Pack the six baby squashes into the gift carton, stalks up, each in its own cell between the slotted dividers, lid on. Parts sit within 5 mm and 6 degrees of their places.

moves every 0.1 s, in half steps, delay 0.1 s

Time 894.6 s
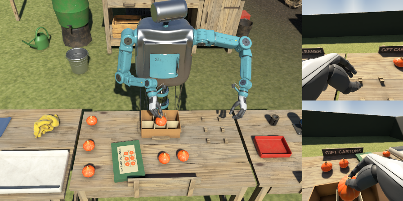C544 R517823554555578471452500412000t515536625i516555626m507544565e451807638 L636823559442579478463499593024t514472624i521434625m504434625e657748654

R500576500
R500580500e496500515
R500570500e499500508
R500552500e501500506
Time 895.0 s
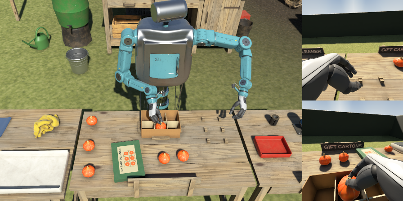C544 R517839554555579471452500412000t515536625i516555626m507544565e451808642 L636823559442579478463499593024t514472624i521434625m504434625e657747654

R500532500e503502504
R500516502e502500502
Re500500502
R500500500
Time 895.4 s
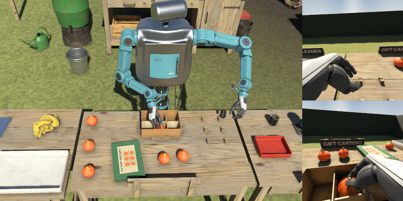C544 R517845555555578471452500412000t515536625i516555626m507544565e451808643 L636823559442579478463499593024t514472624i521434625m504434625e657748654

hold
hold
Rt501498499i500502500m500501500
Rt501499499
hold
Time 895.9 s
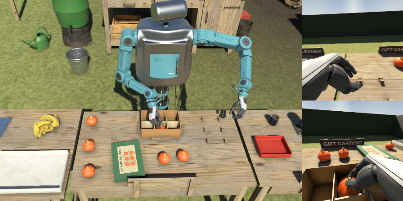C544 R517845554555578471452500412000t515536624i516556626m507544565e451808643 L636823559442579478463499593024t514472624i521434625m504434625e657748654

Rt501497500i499502500
Rt499495500
Rt499495501i500502500
Rt498495501i500502500
